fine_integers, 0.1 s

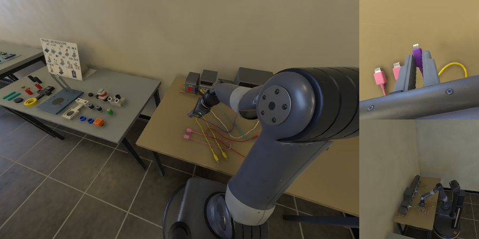R 445 249 80, 3 49 -87, 100 -6 -1, 13. Base. Camera 12 177 593, 58 19 -79, 31 -95 0
44456,24851,8016,-20012,-18750,-5170,1289,0,0,0

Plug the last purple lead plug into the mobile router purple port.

46176,23408,12444,-21798,-16941,-5680,0,9,3,0
